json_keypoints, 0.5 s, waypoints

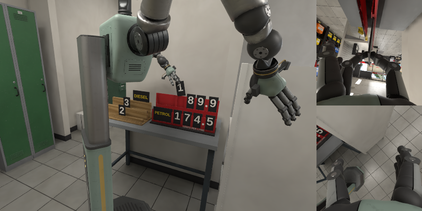R 355 -562 383, 58 8 -81, 0 -100 -10, 126, tips 0 -75 145, 23 74 147, 0 74 147, -23 74 147. L 580 228 346, 33 -64 -69, 85 52 -8, 0, tips 0 9 144, 23 -86 142, 0 -6 146, -23 -78 146. Base. Camera -239 -831 529, 49 82 -28, 86 -50 4
{"right": {"points": [284.9, -571.2, 479.9, 354.7, -489.1, 389.8, 354.5, -634.5, 375.5], "thumb": [0.0, -75.3, 145.1], "index": [23.0, 73.6, 146.7], "middle": [0.0, 73.6, 146.7], "ring": [-23.0, 73.6, 146.7]}, "left": {"points": [540.4, 305.3, 429.1, 588.8, 233.4, 345.5, 571.8, 222.9, 347.1], "thumb": [0.0, 9.1, 143.7], "index": [23.0, -85.9, 141.9], "middle": [0.0, -5.9, 145.6], "ring": [-23.0, -77.8, 145.5]}, "base": [0.0, 0.0, 0.000]}

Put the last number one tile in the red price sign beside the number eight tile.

{"right": {"points": [285.4, -572.8, 479.1, 355.1, -490.6, 389.0, 355.0, -636.0, 374.6]}, "left": {"points": [565.3, 268.4, 423.6, 600.8, 213.3, 322.6, 584.0, 202.5, 324.5], "thumb": [0.0, -11.0, 132.0], "index": [23.0, -86.2, 141.8], "middle": [0.0, 26.0, 124.3], "ring": [-23.0, -78.3, 145.0]}, "base": [0.1, -0.1, 0.000]}
